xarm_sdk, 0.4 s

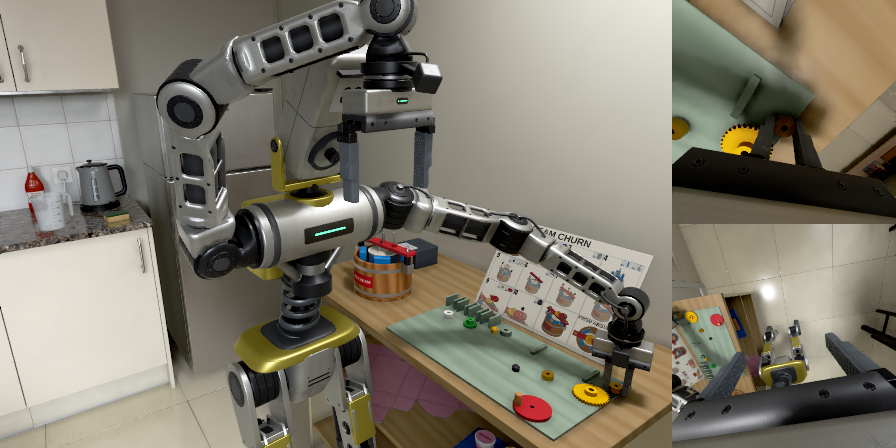R 392 -100 575, 0 0 -100, 0 -100 0, 110. L 467 532 23, 1 0 -100, 95 31 1, 25. Base. Camera 837 -503 712, -78 55 -30, 59 81 -2
right.set_servo_cartesian([391.5, -100.2, 575.1, -180.0, 0.0, -0.1])
right.set_gripper_position(850)
left.set_servo_cartesian([467.4, 532.1, 22.6, 179.7, 0.1, 108.2])
left.set_gripper_position(197)
base.move(0.0, 0.0, 0.0)

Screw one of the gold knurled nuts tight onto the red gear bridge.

right.set_servo_cartesian([391.2, -100.3, 575.2, -180.0, 0.0, -0.1])
left.set_servo_cartesian([446.4, 527.1, 63.0, 179.7, 0.2, 110.3])
left.set_gripper_position(151)
